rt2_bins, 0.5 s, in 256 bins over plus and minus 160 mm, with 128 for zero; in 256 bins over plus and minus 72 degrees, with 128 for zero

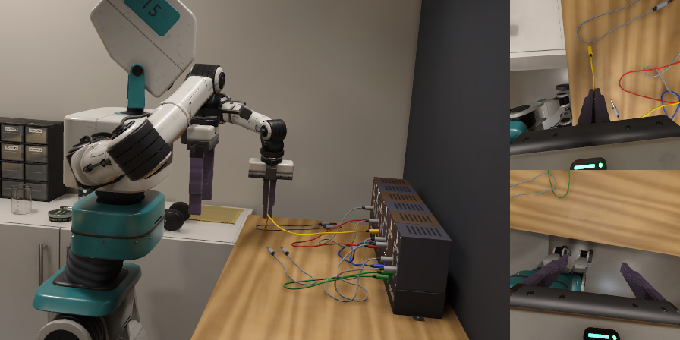R 280 -221 244, 0 0 -100, 0 -100 0, 128. L 398 307 94, -1 13 -99, 100 8 0, 3. Base. Camera 486 -1492 552, -7 98 -18, 99 9 6

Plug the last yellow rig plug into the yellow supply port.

0 128 128 128 128 128 128 0 129 104 92 123 127 128 255 128 128 128
